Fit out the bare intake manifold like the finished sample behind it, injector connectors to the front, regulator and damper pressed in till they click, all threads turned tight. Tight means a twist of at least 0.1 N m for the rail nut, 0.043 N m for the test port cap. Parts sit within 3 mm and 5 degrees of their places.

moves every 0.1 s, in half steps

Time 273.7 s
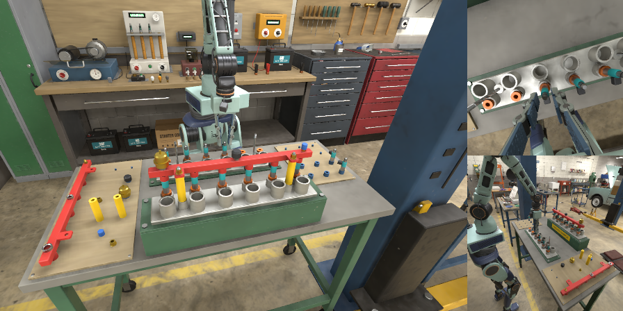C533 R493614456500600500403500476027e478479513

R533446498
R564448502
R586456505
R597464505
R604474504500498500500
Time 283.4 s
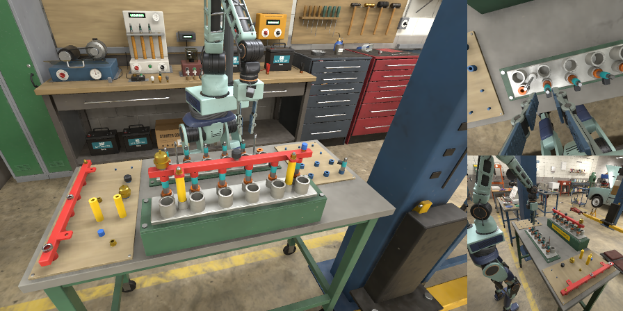C533 R514602459500600499405500469031e483477520

R584446485500482500500
R603466482500480500500
R606480483502480501500
R609494482500480500500e531528441
R606506483501480498500e535532441
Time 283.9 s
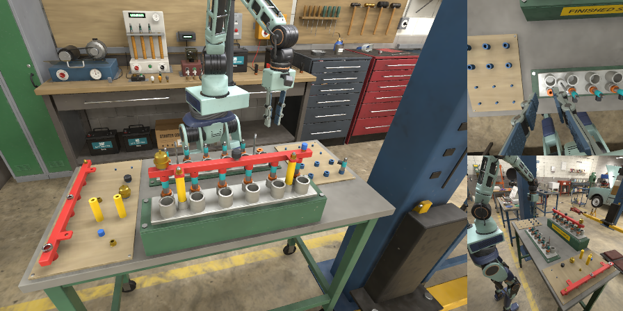C533 R541593455499600500412499452031e489481511

R606512483501480498500e546538441
R606516483498482499500
R606520483498482499500
R605520482499480497500
R606520483499480497500
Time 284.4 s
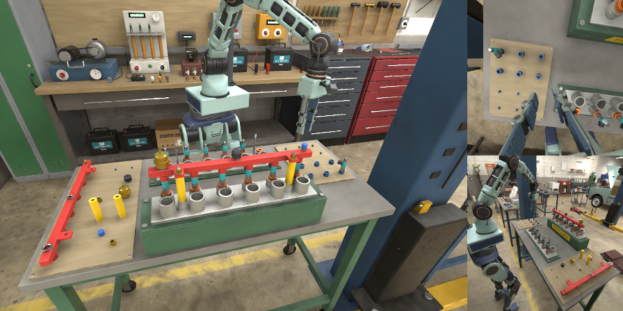C533 R570597449499600501422500437031e505494496

R606520483498480499500
R608520484498480499500
R609520482499480497500
R607520481499480497500
R600522483499482497500
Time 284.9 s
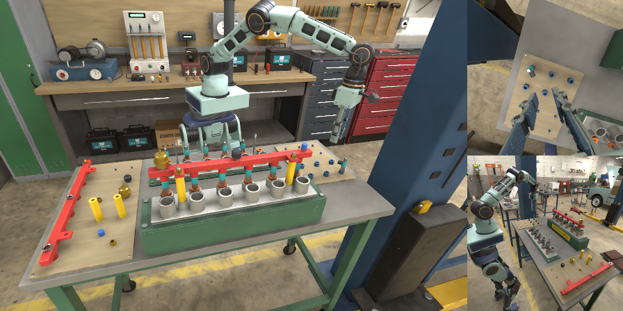C533 R599602444499600501436500423031e527515489

R576540488498488499500
R549558492498492499500
R524554495
R508540497
R501520498
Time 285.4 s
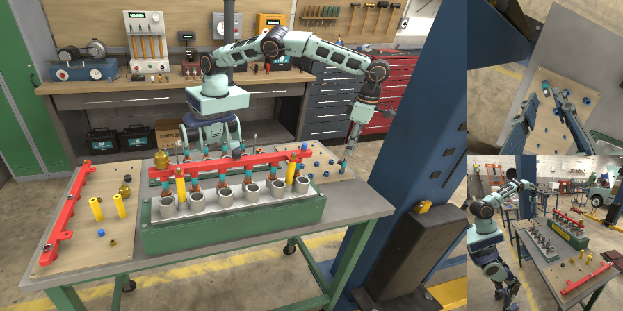C533 R611614442499600501441500419031e539532488

hold
hold
hold
R500522500
R498544499
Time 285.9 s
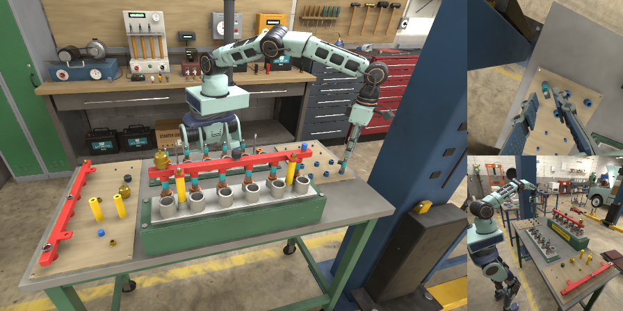C533 R611617442500600500441500419031e539532488

R498556499
R498552499
R500542500
R500528500
R500514500
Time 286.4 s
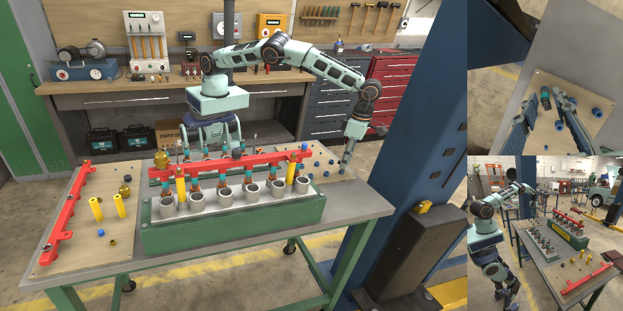C533 R611629442500600500441500419031e540537486

hold
hold
R500500500498500499468
hold
hold
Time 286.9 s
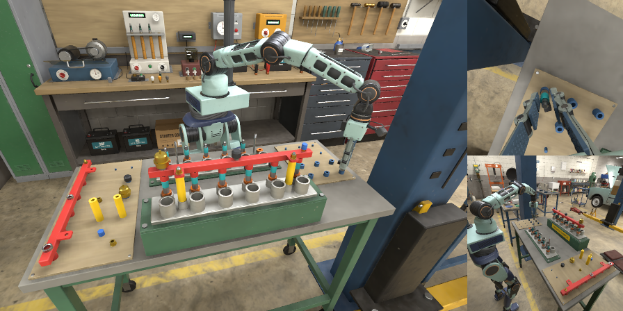C533 R611630442500600499441500419018e539536486

hold
hold
hold
hold
hold
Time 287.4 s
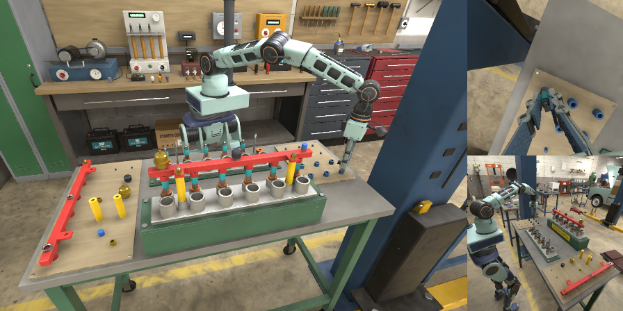C533 R611630442500600500441500419015e539536486

R500480500
R500460500
R500450500
R496456500
R468466509502508501500e464452494
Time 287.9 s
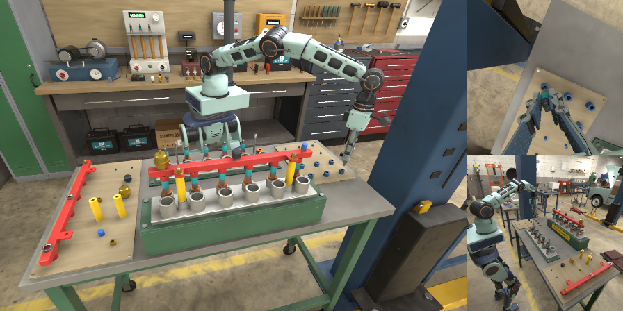C533 R610620442500600499440500420015e538532487

R432478518502516501500
R411484522501522498500
R405488526502524501500
R403492525502522501500
R403494525502522501500
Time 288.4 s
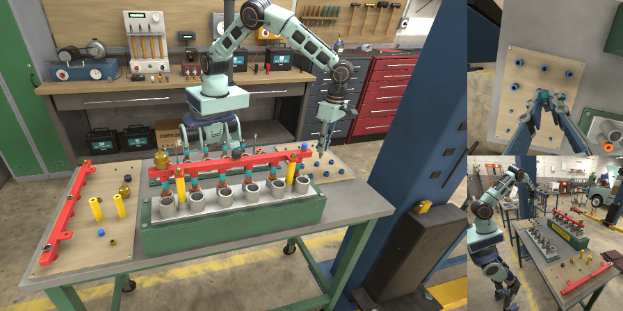C533 R586616449501600499425500434015e520508488

R404492528504524502500
R404492528503524503500
R406494524501522503500
R405494526502522501500
R405492526502522501500
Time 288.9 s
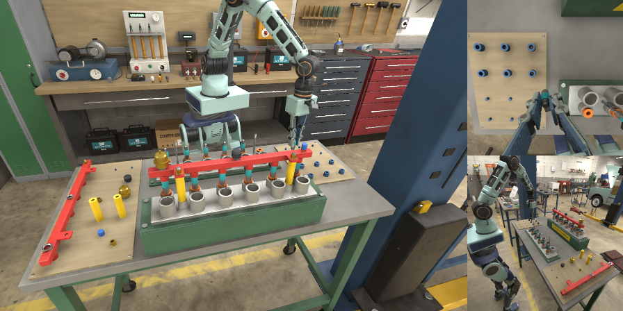C533 R562615456501600499413500450015e504493497

R405492526502524501500
R408492525501522503500
R408494525501522503500
R419496523502520501500
R430500519502516501500
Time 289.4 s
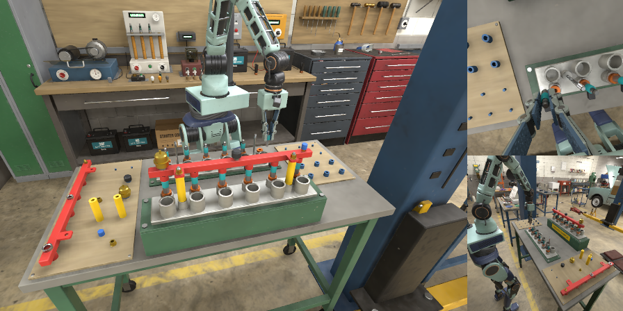C533 R537613463501600500405501469015e492483508

R454510511501510503500
R478516506
R492514503
R497504501500500500500
hold
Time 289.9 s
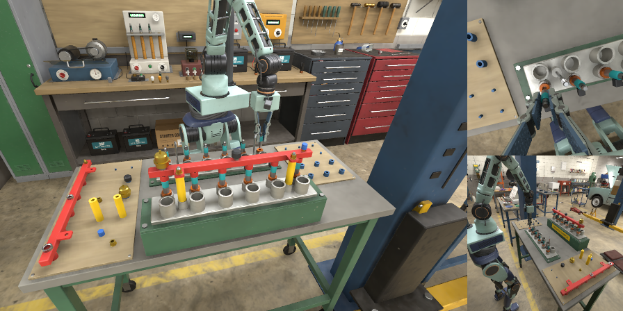C533 R530616465500600500403500474015e491482509

hold
hold
R501502498500506500500
R501506498500510500500
R501508498e497504490
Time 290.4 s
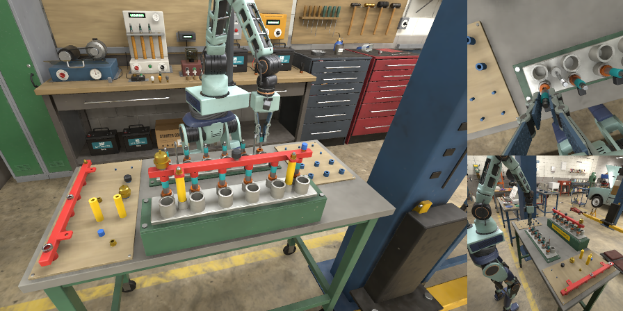C533 R530616465500600500403500478015e491482509

R501508498
R500508500
R500510500
R500510500
R500510500
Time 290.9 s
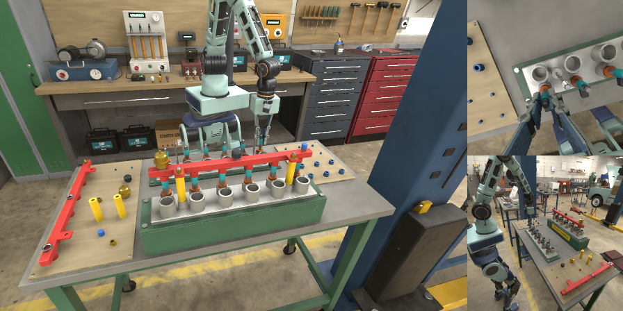C533 R530619465500600500402500478015e491483507

R499508502
R499508502
R500510500
R500510500500500500512
hold
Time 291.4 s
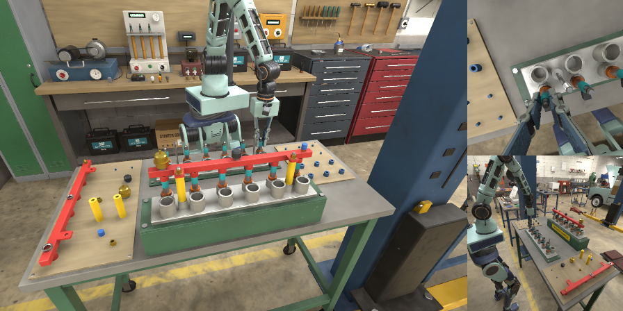C533 R530622465500600500402500478020e492484505

hold
R500500500
hold
hold
R500468500
R500434500
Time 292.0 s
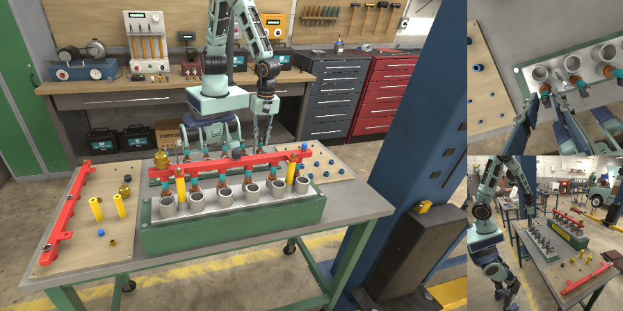C533 R530617465500600500402500478027e491483507

R500414500
R501414498
R501426498
R500442500
R500468500
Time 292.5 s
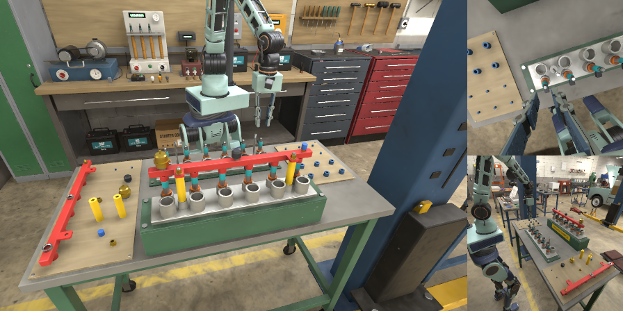C533 R530597465500600500402500478027e486477521

hold
R501500498
hold
hold
B499498500
B499495500
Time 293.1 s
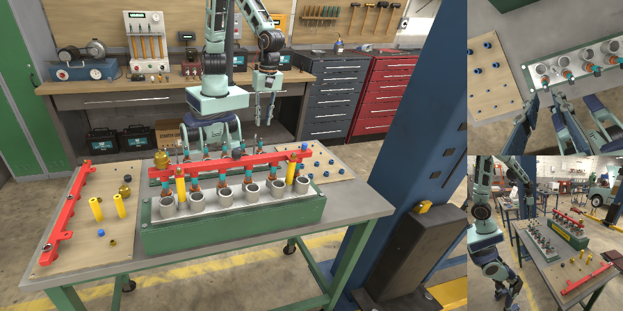C533 R530597465500600500402500478027e486477521

B498491500
B498487500
B497483500
B496480500
B495478500
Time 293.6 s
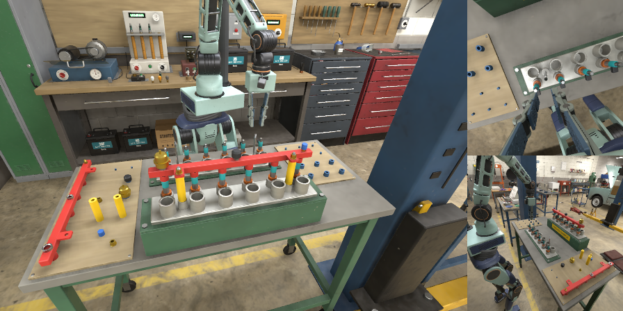C533 R523597462500600500402500478027e479477519

B495475500
B495472501
B494469501
B493467500
B493466500
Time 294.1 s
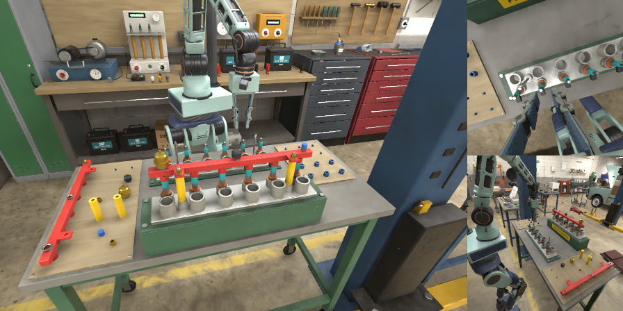C533 R509597458500600500402500478027e463477513

B493464500
B493463500
B493463500
B493462501
B492461501
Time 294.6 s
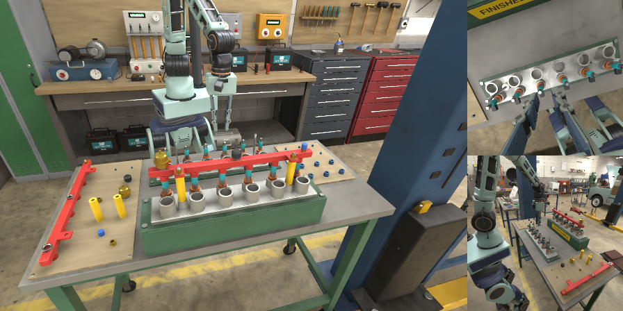C533 R488597451500600500402500478027e444477507

B492462500
B493463500
B493463500
B493466501
B493467501
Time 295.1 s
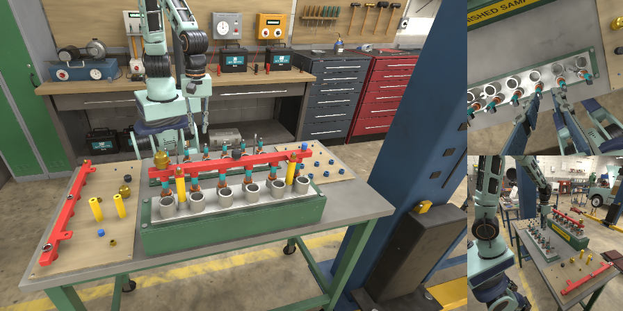C533 R468597444500600500402500478027e424477500

B494468500
B495471500
B495474500
B495477500
B496480500
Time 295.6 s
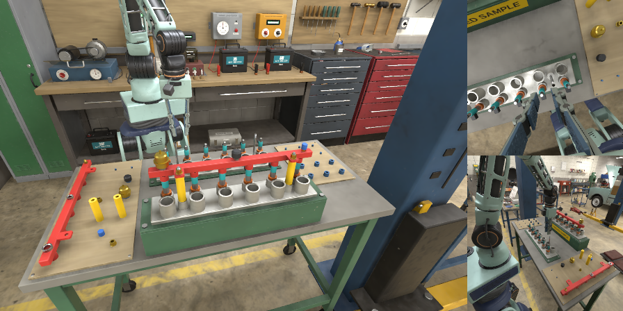C533 R453597439500600500403500478027e409477495

B497483500
B497487500
B498490500
B499494500
hold
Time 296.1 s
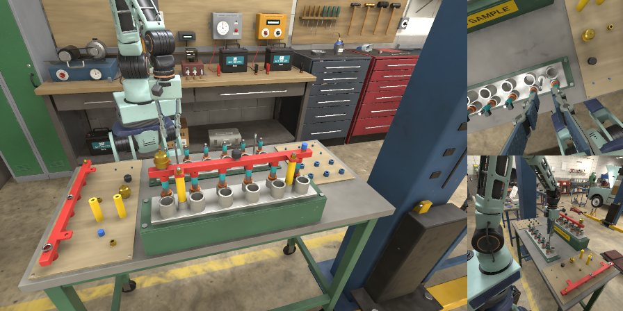C533 R447597437500600500403500478027e403477493

hold
hold
hold
hold
R487504473500500500508
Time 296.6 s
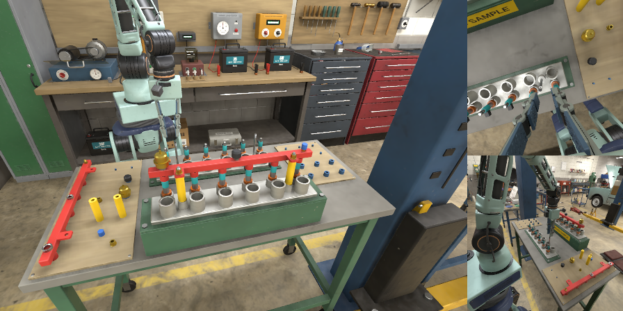C533 R447597436500600500403500478027e403477493

R471510445
R460516423500498500500
R456520413
R453522409500498500500
R451522409
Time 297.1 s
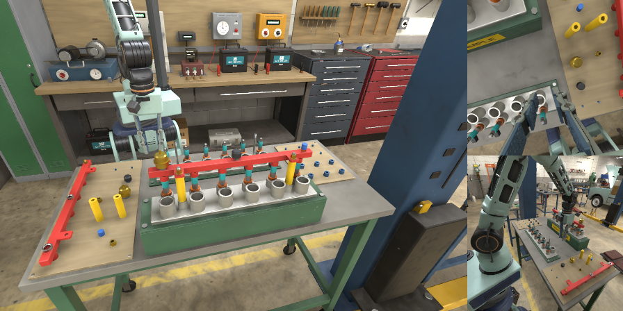C533 R435602413500600501403500476035e401482478

R453522409498498499500
R455522410497498501500
R453522409497498501500
R453522409
R458522418498498499500
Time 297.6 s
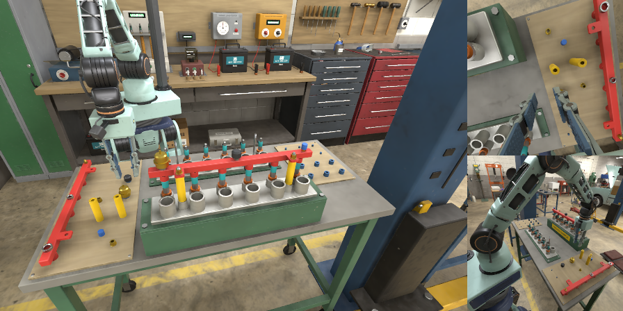C533 R422608389500600501403500475035e397493461

R465522432
R478524454
R488522476
R496514490
hold
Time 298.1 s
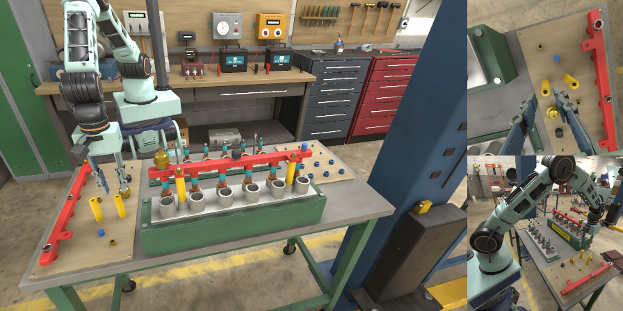C533 R417613380500600500403500474035e396501453

hold
hold
R500518500
R500536500e495516485
R500544500
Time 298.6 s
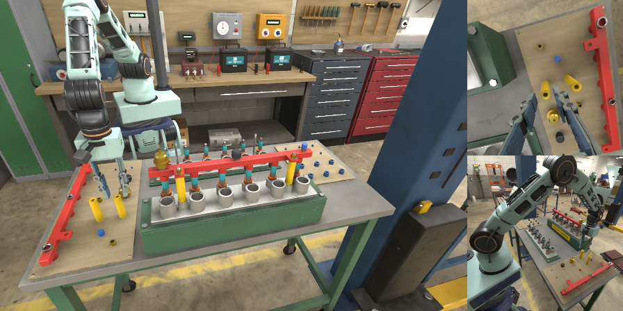C533 R417618380500600500403500474035e395502452

R499542502
R500534500
R500522500
R500510500
R499502502500498500500
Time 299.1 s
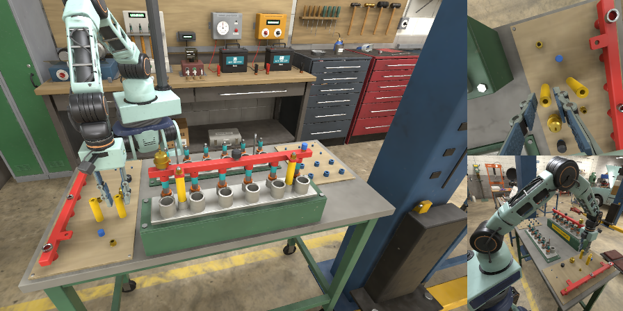C533 R417625380500600500403500474035e395505449

hold
R500500500500500500464
hold
hold
hold
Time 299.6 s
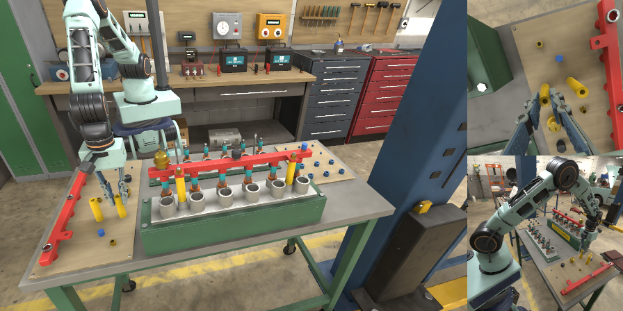C533 R417625380500600500404500474020e395505449

hold
hold
hold
hold
R500480500
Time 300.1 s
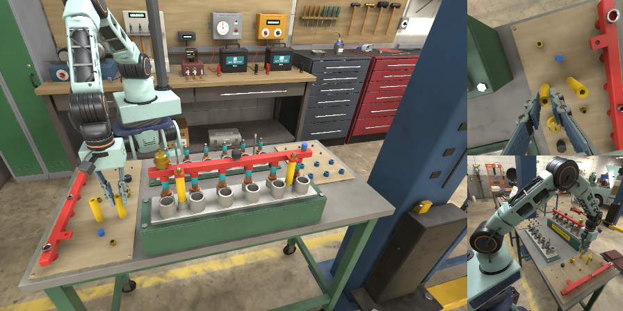C533 R417624380500600500404500474019e395505449

R500462500
R500454500
R504454502
R527460518
R555466540
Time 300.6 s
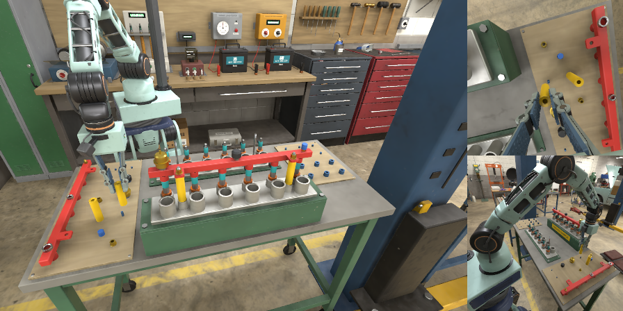C533 R421613383501600500403500474019e396500454

R573472554
R580474559
R580478559
R580478559
R580478559
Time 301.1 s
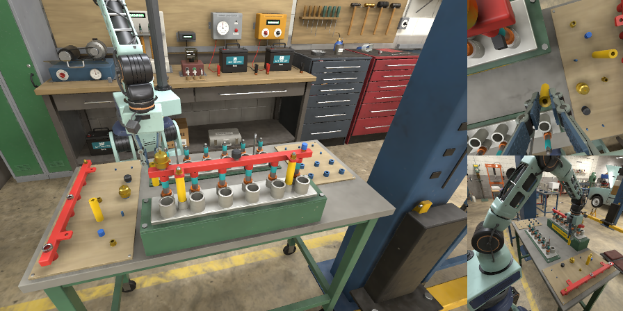C533 R443606398500600500404500474019e405492463

R582476559e524484525
R582478559
R580476559
R580478559
R580478557500500500500
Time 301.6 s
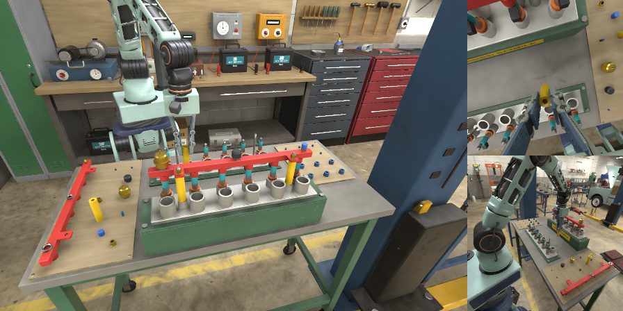C533 R465600415500600500404500474019e413488471

R582478558
R582476559
R580476559
R580478557
R582478559
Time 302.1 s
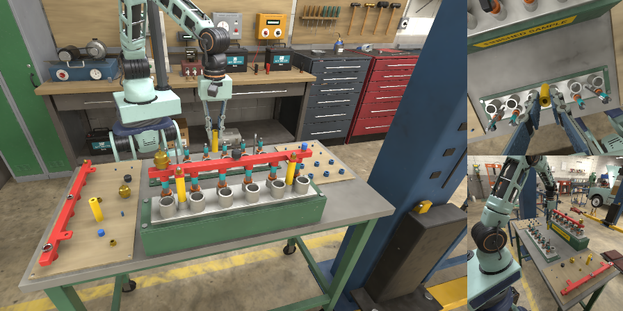C533 R488593431500600500404500474019e422488476

R582478559
R579478556e534512507
R580478557e536514506
R582478558e541516510
R580480559e545518512
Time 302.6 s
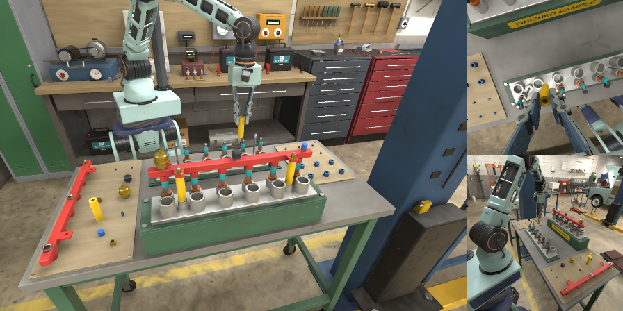C533 R509587445500600500404500474019e433491479

R569484552e541518510
R560488544
R544500531
R525512519
R511510509
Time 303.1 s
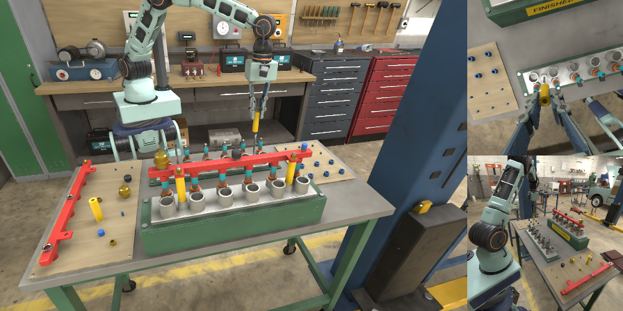C533 R523586455500600500404500474019e442496482

hold
hold
hold
R499502497
R500504496501500498500
R500508494
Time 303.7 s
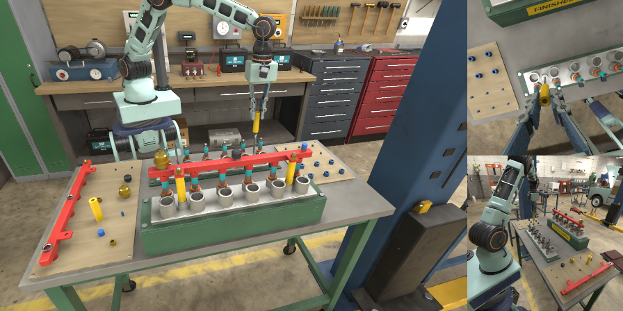C533 R523587455500600500404500474019e442496481

R499508497
R500510500
R500508500
R500508500
R500508500
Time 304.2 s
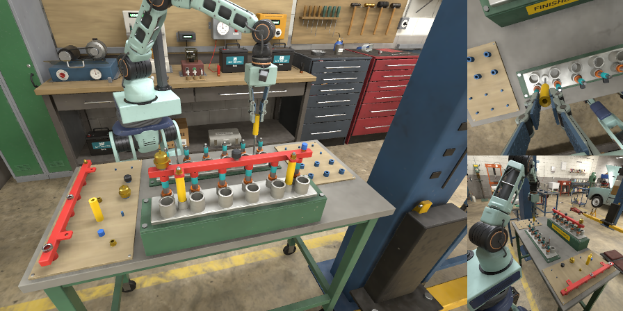C533 R523589455501600501404501474019e443496481

R500506500
R500504500
hold
hold
hold
